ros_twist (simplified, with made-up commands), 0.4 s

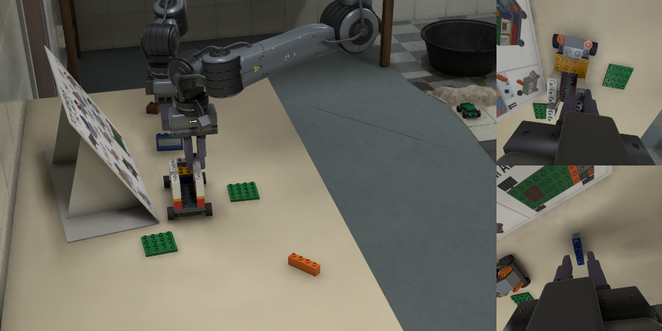R 160 -169 74, 0 0 -100, -80 -59 0, 29. L 320 32 100, 0 0 -100, -67 75 0, 14. Base. Camera 1465 940 925, -72 -49 -50, -55 84 -3

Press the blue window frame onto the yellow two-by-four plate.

right_twist: {linear: {x: 0.002, y: 0.000, z: -0.025}, angular: {x: 0.00, y: 0.00, z: -0.03}}
right_gripper: {position: 0.029}
left_twist: {linear: {x: -0.005, y: -0.002, z: -0.012}, angular: {x: 0.00, y: 0.00, z: 0.00}}
left_gripper: {position: 0.000}
cmd_vel: {linear: {x: 0.000, y: 0.000}, angular: {z: 0.000}}
